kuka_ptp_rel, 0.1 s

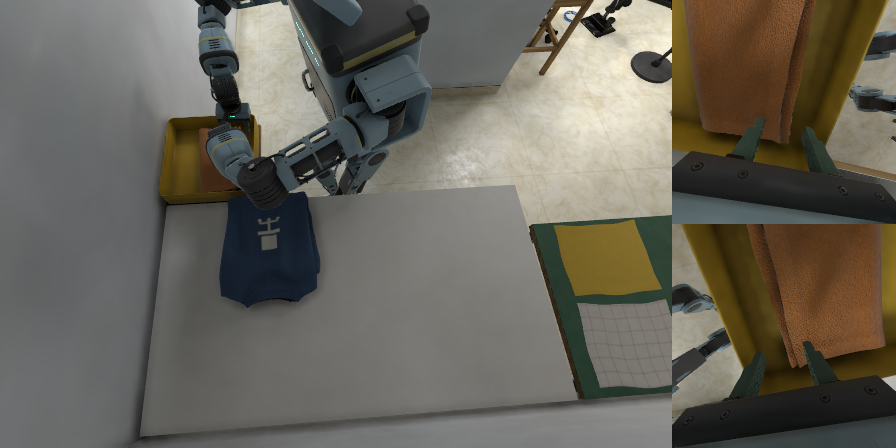R joints 81 38 -103 115 62 -75 12, 356 -150 79, 6 -1 -100, 95 -32 6, 52. L joints 93 12 -115 92 -101 62 -25, 416 22 79, 6 -3 -100, -94 33 -7, 52. Torso joints 510. Base. Camera 328 693 1114, -14 -32 -94, -92 39 1

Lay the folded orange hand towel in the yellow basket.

R: PTP_REL {A1 0.34, A2 0.19, A3 0.27, A4 0.47, A5 0.39, A6 -0.40, A7 0.06}
L: PTP_REL {A1 0.42, A2 0.20, A3 0.23, A4 0.45, A5 0.28, A6 0.33, A7 0.05}
